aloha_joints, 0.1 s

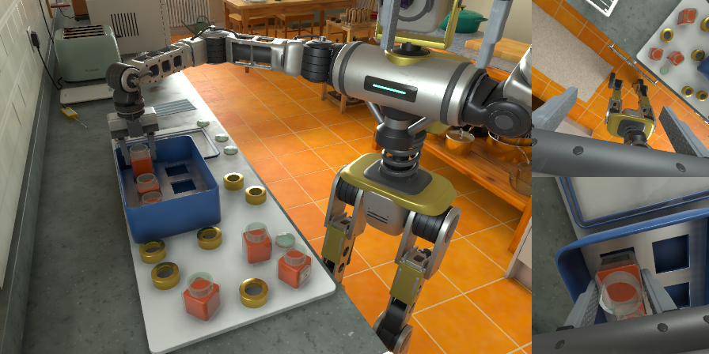R joints 97 74 -100 81 -88 88 -58, 439 -489 105, 0 0 -100, -90 43 0, 54. L joints 163 21 -132 73 -28 108 -144, 369 163 480, 0 0 -100, 0 -100 0, 110. Torso joints 471. Base. Camera 878 343 615, -62 -56 -54, -67 74 -1
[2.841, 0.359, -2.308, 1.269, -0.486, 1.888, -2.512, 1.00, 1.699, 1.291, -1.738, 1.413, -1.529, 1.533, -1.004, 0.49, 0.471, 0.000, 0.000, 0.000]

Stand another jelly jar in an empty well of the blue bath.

[2.842, 0.360, -2.308, 1.270, -0.487, 1.888, -2.512, 1.00, 1.670, 1.289, -1.745, 1.411, -1.531, 1.498, -1.000, 0.39, 0.471, 0.000, 0.000, 0.000]
